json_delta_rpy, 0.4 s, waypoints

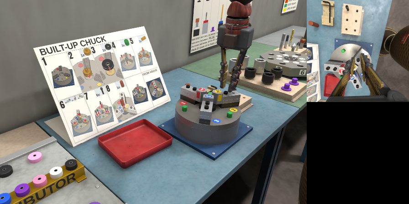R 440 165 164, 0 0 -100, -92 -38 0, 19. Camera -93 780 507, 75 -47 -47, -53 -85 1

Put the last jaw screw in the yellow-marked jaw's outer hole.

{"arm": {"position": {"x": 41.9, "y": -64.4, "z": 5.7}, "rotation": {"roll": 0.3, "pitch": -0.3, "yaw": 5.5}, "grip": 0.18}}
